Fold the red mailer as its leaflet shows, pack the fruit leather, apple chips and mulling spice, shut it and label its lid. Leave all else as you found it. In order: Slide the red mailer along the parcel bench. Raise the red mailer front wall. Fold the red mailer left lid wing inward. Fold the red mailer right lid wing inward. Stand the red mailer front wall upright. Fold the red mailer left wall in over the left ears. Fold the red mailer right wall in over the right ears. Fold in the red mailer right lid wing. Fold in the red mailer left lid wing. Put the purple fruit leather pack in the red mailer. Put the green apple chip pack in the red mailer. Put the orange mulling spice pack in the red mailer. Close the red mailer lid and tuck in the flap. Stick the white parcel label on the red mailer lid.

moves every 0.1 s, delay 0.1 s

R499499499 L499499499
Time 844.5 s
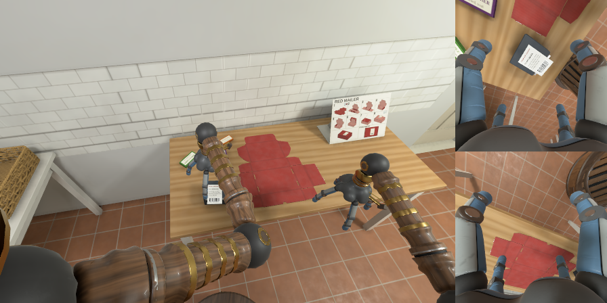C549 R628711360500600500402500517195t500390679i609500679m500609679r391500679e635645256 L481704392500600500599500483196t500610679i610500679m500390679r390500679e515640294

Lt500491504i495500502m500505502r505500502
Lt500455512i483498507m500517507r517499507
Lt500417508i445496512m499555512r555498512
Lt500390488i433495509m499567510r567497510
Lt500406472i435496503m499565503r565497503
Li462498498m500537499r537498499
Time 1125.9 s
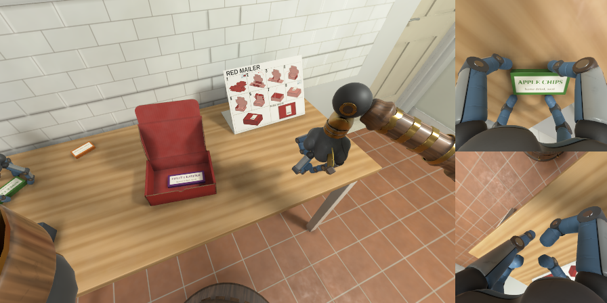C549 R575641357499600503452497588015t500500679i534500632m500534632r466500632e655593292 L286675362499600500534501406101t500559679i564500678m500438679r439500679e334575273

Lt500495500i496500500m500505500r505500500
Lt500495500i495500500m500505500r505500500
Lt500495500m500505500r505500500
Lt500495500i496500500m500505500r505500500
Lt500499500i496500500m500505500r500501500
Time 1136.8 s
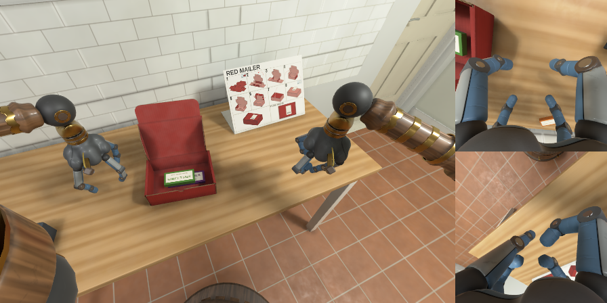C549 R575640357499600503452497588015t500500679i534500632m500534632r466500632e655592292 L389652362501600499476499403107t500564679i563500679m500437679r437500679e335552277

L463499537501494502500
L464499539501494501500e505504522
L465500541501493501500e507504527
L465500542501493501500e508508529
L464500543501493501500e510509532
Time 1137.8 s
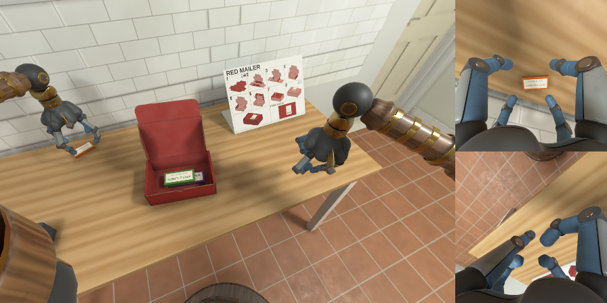C549 R575640357500600503452497588015t500500679i534500632m499534632r466500632e655592291 L345655407501600499503498400107t500564679i563500679m500437679r437500679e343562303

L481510518501496502500e514509524
L496502505
hold
hold
L502499500
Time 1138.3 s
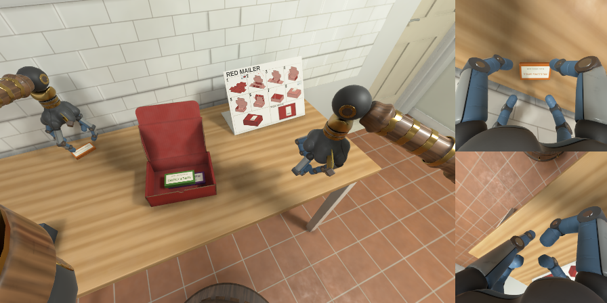C549 R575642357499600503452497588015t500500679i534500632m500534632r466500632e655593291 L337660414500600499508499400107t500564679i563500679m500437679r437500679e348568312

hold
L502499501
L503498501
hold
hold
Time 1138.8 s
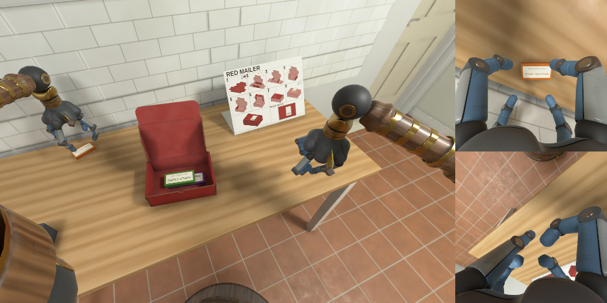C549 R575642357500600503452497588015t500500679i534500632m500534632r466500632e655593291 L338661414499600499508499400107t500564679i563500679m500437679r437500679e349568313

hold
L499505498501500500500
L498511498501500499500
L498516498
L500519499501501500500
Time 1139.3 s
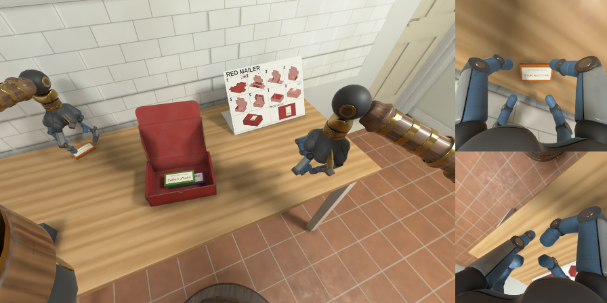C549 R575642357500600503452497588015t500500679i534500632m500534632r466500632e655593291 L337664414500600500508500400107t500564679i563500679m500437679r437500679e349570312

L501523499
L501525498
L501518499
L501509499
L500501499
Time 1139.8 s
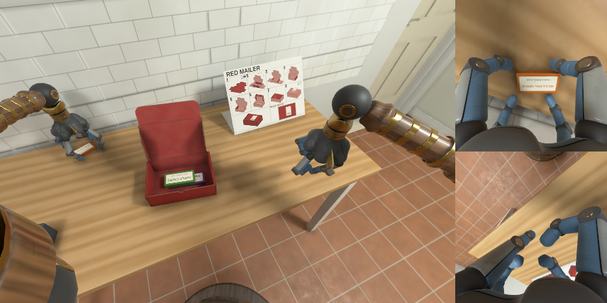C549 R575642357500600503452497588015t500500679i534500632m500534632r466500632e655593291 L337676414500600500507500400107t500564679i563500679m500437679r437500679e350578313

hold
hold
Lt500497500i497500500m500503500r503500500
Lt500495500i495500500m500505500r505500500
Lm500505500
Lt500495500i495500500m500505500r505500500
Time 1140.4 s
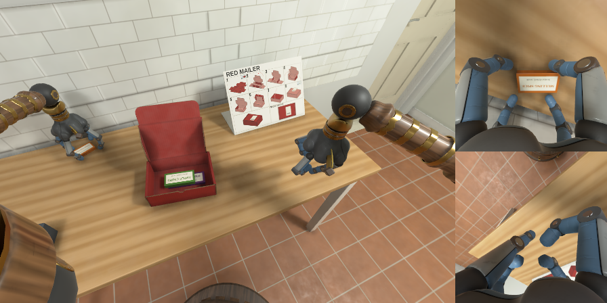C549 R575642357499600503452497588015t500500679i534500632m500534632r466500632e655593291 L337676415500600501507501400103t500561679i563500679m500439679r438500679e350579313

Lt500495500i495500500m500505500r505500500
Lt500495500i495500500m500505500r505500500
Lt500495500i495500500m500505500r505500500
Lt500495500i495500500m500506500r505500500
Lt500495500i495500500m500505500r505500500
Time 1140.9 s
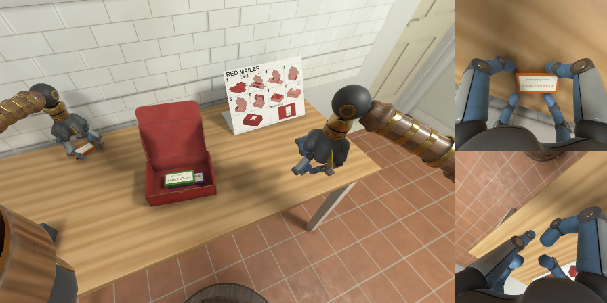C549 R575642357499600503452497588015t500500679i534500632m499534632r466500632e655593291 L337676415500600501507501400087t500553679i558500679m500446679r443500679e350579313

Lt500495500i494500500m500505500r505500500
Lt500495500m500505500r505500500
Lt500495500i494500500m500505500r505500500
Lt500495500i495500500m500506500r505500500
Lt500501500i495500500m500506500r499500500
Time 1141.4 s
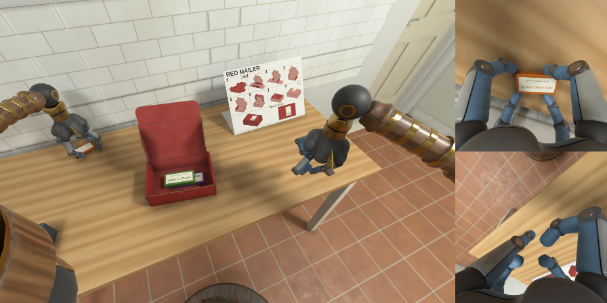C549 R575642357499600503452497588015t500500679i534500632m500534632r466500632e655593291 L337676415500600501507501400075t500547679i553500679m500452679r448500679e350579313

Lt500501500i495500500m500501500r499500500
Lt500498499i498500499m500503499r502500499
Lt500493498i494499498m501506498r508500498
Lt500490497i489499496m501512496r513500497
Li488499497m501513496r513501497
Lt500492498i488499497
Lt500492498
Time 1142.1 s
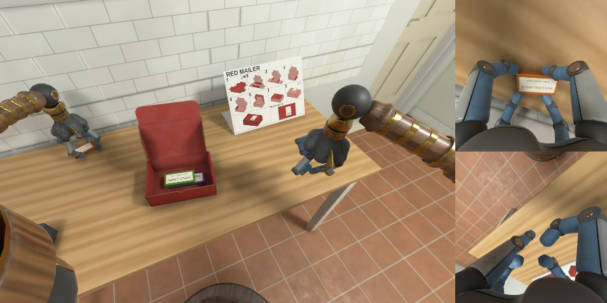C549 R575642357500600503452497588015t500500679i534500632m500534632r466500632e655593291 L337676414500600501507501400068t500545678i548501678m499457678r452498678e350579313

Lr509503498
hold
L501498499
L501488499i490497497m503511496r509504497
L502473498
L508455491e491475490
L516447484e488468484
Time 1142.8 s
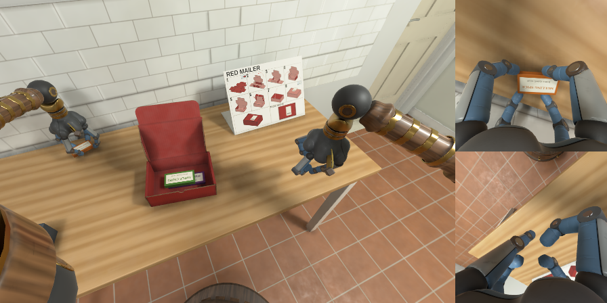C549 R575642357500600503452497588015t500500679i534500632m500534632r466500632e655593291 L337671414500600501507501400067t500544679i547501678m498458678r452498678e349576312

L522461477i491496498m504510497r510505498e487477480
L527482473500501499500e489489478
L530494468499503499500e488494476
L532493464499505499500e489491474
L536497458499506499500e489495471
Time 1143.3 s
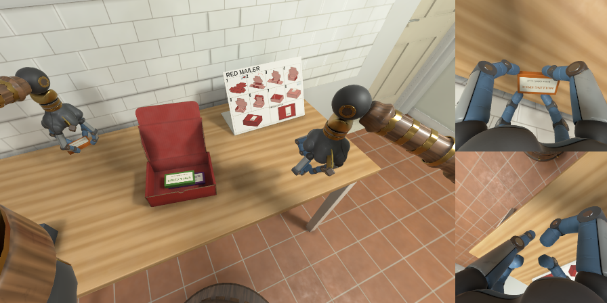C549 R575642357500600503452497588015t500500679i534500632m499534632r466500632e655593291 L349655402499600501505502400067t500544679i547501678m498458678r452498678e341564298

L538493456500507499500e490493471
L541496454499508499500i491495497m505510497r510506497e492495474
L544496453499509499500e494493477
L547497454499509499500e495494479
L550498454499509499500e496496483
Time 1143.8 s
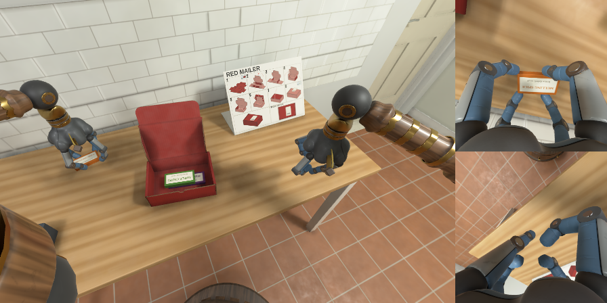C549 R575642357499600503452497588015t500500679i534500632m499534632r466500632e655593291 L370653378499600502491501400067t500544679i547501678m498458678r452499678e336559281

L553498455499510499500e498497490
L555499458499511499500e500500498
L558500462499510499500e502501508
L563499466498510499500e503502519
L574499472499511499500t500492497i490495497m506510497r509507497e509507539
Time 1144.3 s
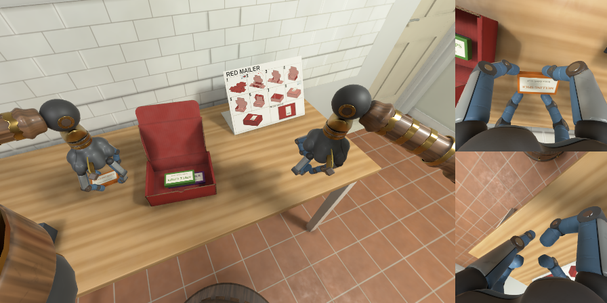C549 R575642357499600503452497588015t500500679i534500632m500534632r466500632e655593292 L398652356499600502473501404067t500544679i547501678m498458678r452499678e334557276

L581499478499511499500e516509558
L570498490499509499500e521508562
L555499502499507499500
L544501511499506499500
L541500519500506499500
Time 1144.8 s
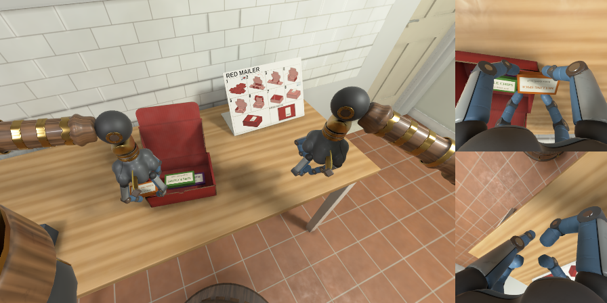C549 R574643357499600503452497588015t500500679i534500632m499534632r466500632e654594291 L435653347500600501457500410067t500544678i547501678m498458678r452499678e343562303

L543501537500508499500e535507556
L544502552500509500500e542504558
L530501538500506500500i490494497m507510497r509507497
L511499513
L500498499
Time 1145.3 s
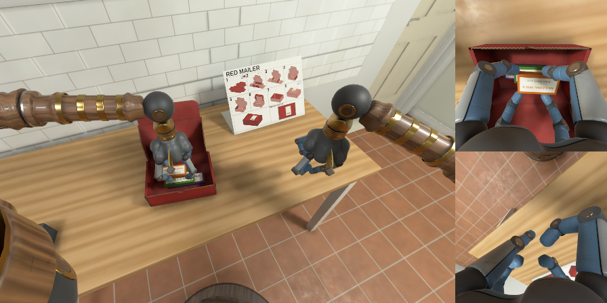C549 R574642357499600503452497588015t500500679i534500632m499534632r466500632e654593291 L456653366499600499445499416067t500544678i547501678m499458678r452499678e360564329

Li492500497m505507497
L499499499t500490497i498504500m501503499
Li500506500m499502499
L500500500
L499500499
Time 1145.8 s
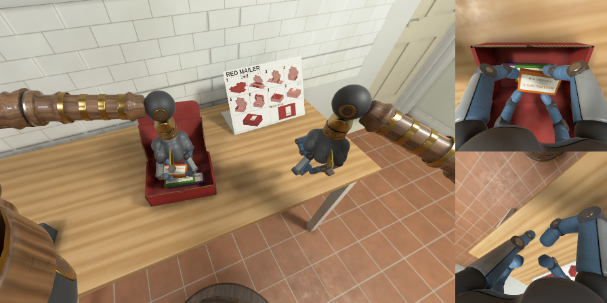C549 R574642357499600503452497588015t500500679i534500632m499534632r466500632e654593291 L457653367500600500445500416065t500546679i542496677m503462677r453499678e361564329

Li498505500m499501500
hold
Li497506500m498501500
hold
L501501501
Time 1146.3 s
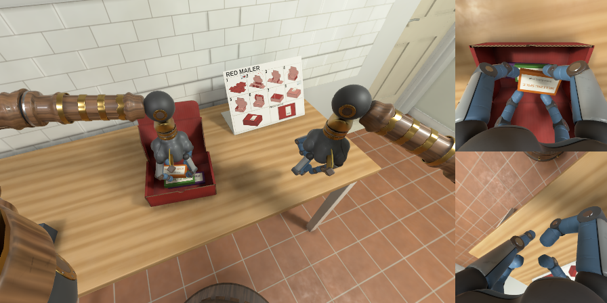C549 R574642357499600503452497588015t500500679i534500632m500534632r466500632e654593291 L456653367500600500445500416065t500546679i543498677m501462677r453499678e360564329

L502504504m500505498r508506498
L502508506
L502512505i497505499m500502499
L501518503
L500524502
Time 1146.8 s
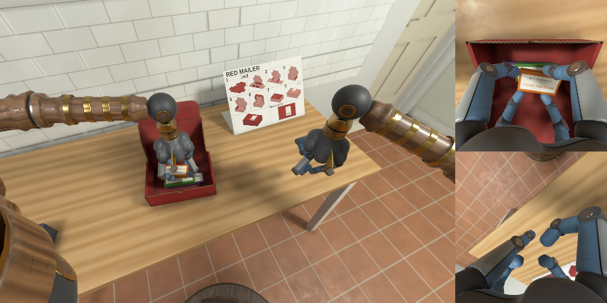C549 R574642357499600503452497588015t500500679i534500632m499534632r466500632e654593291 L457657369500600500445500416063t500547679i543499678m500465676r453499678e362567331

L500524500
L501517499
L500507499
L500502499
hold
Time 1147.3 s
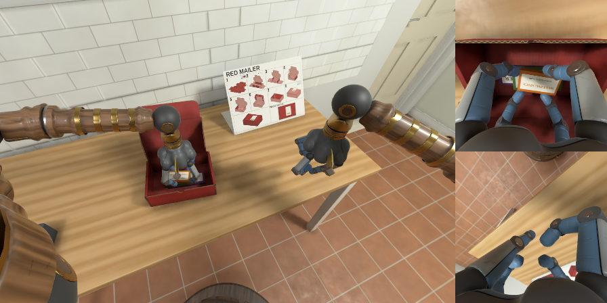C549 R574642357499600503452497588015t500500679i534500632m500534632r466500632e654593291 L457667370500600500445500416063t500547679i543499678m500464676r453499678e363573331

hold
Lt500491497i498504499m499500500r506504499
Lt500497499i499502500m499500500r502502500
Lt500501500i501500500m500499500r499500500
Li501500500
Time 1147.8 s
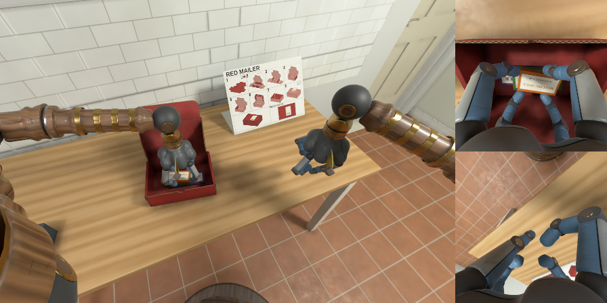C549 R574642357499600503452497588015t500500679i534500632m500534632r466500632e654593291 L457667370500600500445500416063t500547679i544499678m499464676r453498678e363574331

Lt500502500i502500500m501498500r498501500
Lt500502500i503500500m501497500r498501500
Lt500505500i506500500m500493500r494501500
Lt500508499i508501500m500485501r490502500
Lt500505500i507501501m500486502r492502501
Lt500502500i505501501m500489502r497501501
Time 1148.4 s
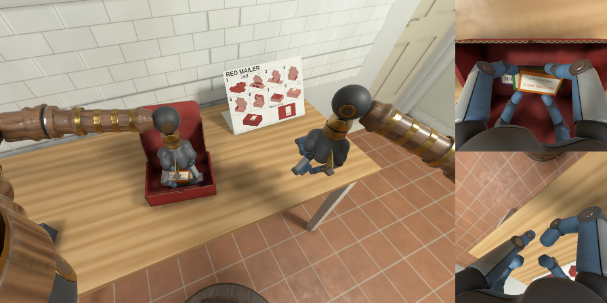C549 R574642357499600503452497588015t500500679i534500632m500534632r466500632e654593291 L457667370500600500445500416077t500553679i550499678m500457677r447499678e363574331

Lr502501500
Lm500497501r503500500
hold
Lm500499500
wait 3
L500499498
hold
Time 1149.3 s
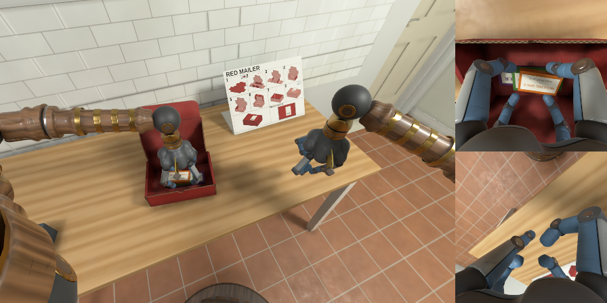C549 R574642357499600503452497588015t500500679i534500632m500534632r466500632e654593291 L457667370500600500445500416090t500555679i554500679m500446679r445500679e363574331

hold
R486500505496509503500e494488515 L500487499
R473500511491519507500e489475527 L500476498
R468499514489523509500e486478528 L499478497
R468500514489524509500e483498523 L498484495
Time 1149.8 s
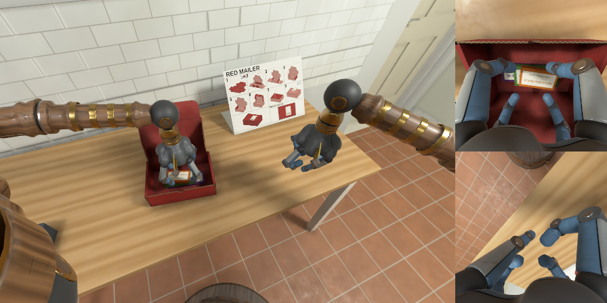C549 R567642360493600495469503595015t500500679i534500632m500534632r466500632e652588297 L457661369500600500445500416090t500555679i554500679m500446679r445500679e362570331

R468500513488525509500e481513519 L497485491
R469500512488525510500e482518515 L494484484
R470501512489525510500e484519511 L478479465
R470501512489525510500e486519508 L462474448
R469500510489525510500 L454475454
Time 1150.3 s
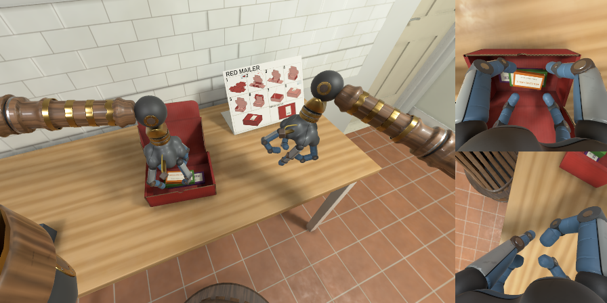C549 R548643367470593481514524596015t500500679i534500632m499534632r466500632e643592306 L449651357500600501445500416090t500555679i554500679m500446679r445500679e356564323

R470500511489526509500 L453479471
R470501513489526509500e484530501 L452480485e475482445
R470503512488525510500 L451480492e479481446
R470503511489525510500 L448478495e483481445
R470501510490524509500 L445475498e487484447
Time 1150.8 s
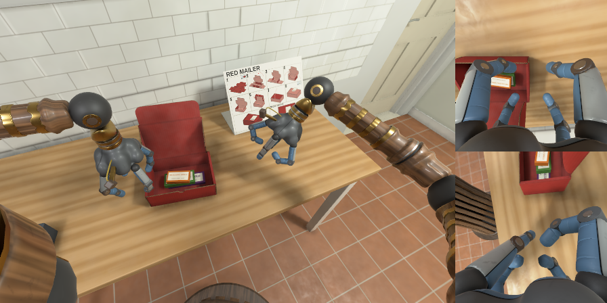C549 R531643374445581481550550571015t500500679i534500632m499534632r466500632e635605308 L423639346501600501445501416090t500555679i554500679m500446679r445500679e338554290

R469500510490523509500 L440472502e491484449
R471500510491522509500 L440472505e495485456
R482500506494514506500 L462481504e498491476
R494500501 L488493502500500501500e500497497
L501499501
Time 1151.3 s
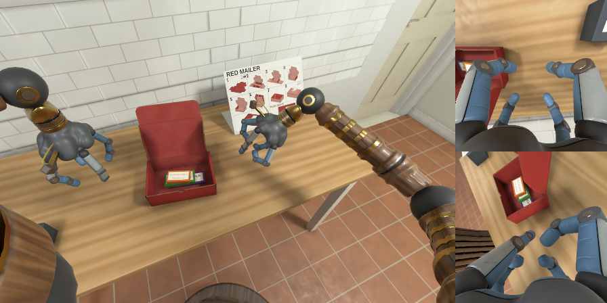C549 R517643380430571491562567541015t500500679i534500632m500534632r466500632e631615308 L397627348501600500445501416090t500555679i554500679m500446679r445500679e334546264

R502500499
R501499498501500500500 L501499498
hold
hold
L501499498
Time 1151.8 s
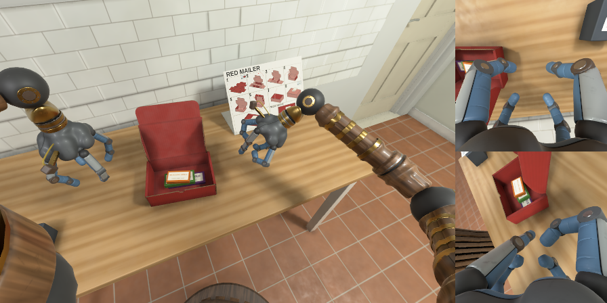C549 R516643380430571492562566542015t500500679i534500632m500534632r466500632e631615307 L396627348500600500445500416090t500555679i554500679m500446679r445500679e334546264

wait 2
R501499499 Lt500502500i503500500m500497500r498500500
Lt500508500i508500500m500492500r492500500
Lt500513500i514500500m500487500r487500500
R501499499 Lt500517500i517500500m500483500r483500500
Lt500518500i519500500m500481500r481500500
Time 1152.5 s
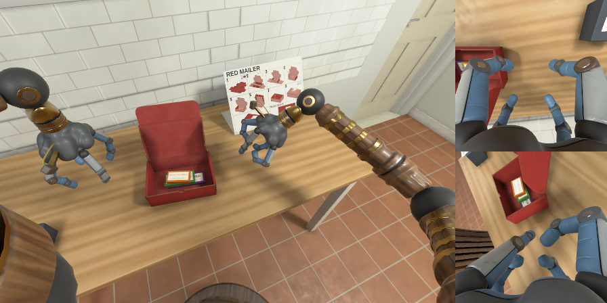C549 R516643380430571492562566542015t500500679i534500632m500534632r466500632e631615307 L397627348500600500445500416108t500564679i563500679m500437679r437500679e334546264

Lt500518500i519500500m500481500r481500500
Lt500518500i519500500m500481500r481500500
Lt500518500i519500500m500481500r481500500
Lt500517500i519500500m500481500r481500500
Lt500517500i518500500m500482500r482500500
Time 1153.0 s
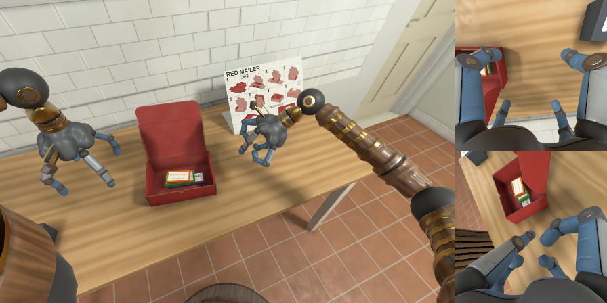C549 R517643380430571492562566542015t500500679i534500632m500534632r466500632e631615307 L397627348500600500445500416160t500590679i589500679m500411679r411500679e334546264

L501499499t500512500i515500499m500485499r485500499
R502499499500501500500 L502499500t500508500
L502499501500501500500t500505500 B500499502
R503500499 L502499501m500499500 B499499503
R504500499 L503499502t500500499 B499499504
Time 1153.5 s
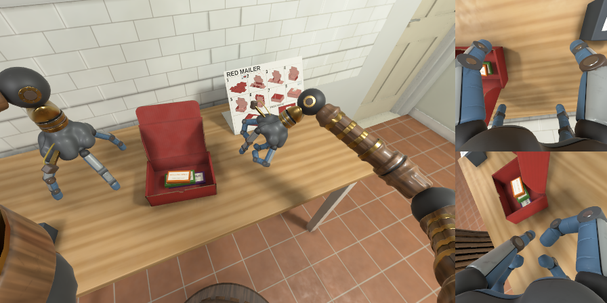C549 R517643380430571492563566541015t500500679i534500632m500534632r466500632e631615306 L397628348500600500445500417196t500610679i610500679m500390678r390500679e334546265

R505499499500501500500 L504499503501501500500 B499499504
R505499500 L504499504 B499498505
R505499500500501500500 L504499505500501500500 B499498506
R506499499500502500500 L505499506500502500500 B499498508
R507499499 L506499507500502500500 B499497508
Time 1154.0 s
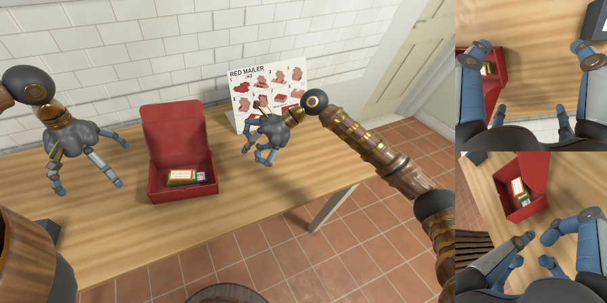C549 R519643380430571493563566540015t500500679i534500632m500534632r466500632e632615305 L399627351500600500443501418196t500609678i610500679m500390679r390500678e334546269

R507499499501502500500 L506499507 B498497509
R509499500 L507499507500502500500 B498497510
R510499499500502500500 L507499508 B498497511
R510499500500503500500 L507499510500502500500e504497518 B498496511
R510500500 L508499510500503500500 B498496512
